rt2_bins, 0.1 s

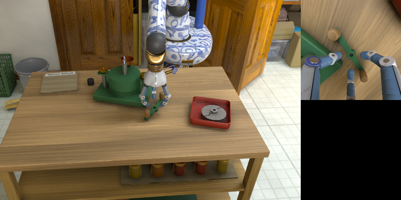R 607 -172 46, 0 0 -100, 100 -5 0, 50, tips 0 -33 147, 29 17 146, -28 16 146. Base. Camera 1572 -287 761, -80 8 -59, 9 100 2

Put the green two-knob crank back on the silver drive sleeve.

0 128 128 128 128 128 128 166 128 128 128 128 128 128 128 128 128 128 128 128
